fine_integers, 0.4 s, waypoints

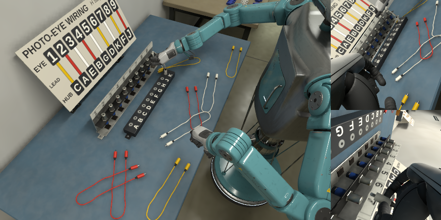R 653 -144 155, 81 -32 -48, 39 92 5, 1, tips 18 35 106, 19 56 108, 7 45 63. L 392 322 193, 0 0 -100, -70 71 0, 14, tips 17 -26 107, 17 -68 107, 6 -43 75. Base. Camera 455 705 909, 9 -59 -80, -99 -15 0
65307,-14403,15528,4475,20333,-1905,83,1808,3483,10556,1861,5645,10802,663,4487,6292,39165,32198,19340,-11864,29087,18,1436,1687,-2615,10671,1735,-6768,10734,648,-4335,7451,0,0,0

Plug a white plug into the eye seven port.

70438,-14343,14665,4145,20385,-1732,0,2030,5473,9416,2261,3645,9302,665,4496,6294,39153,32201,19349,-11861,29089,1,1397,1683,-2588,10659,1729,-6781,10740,607,-4337,7440,1,-6,-1
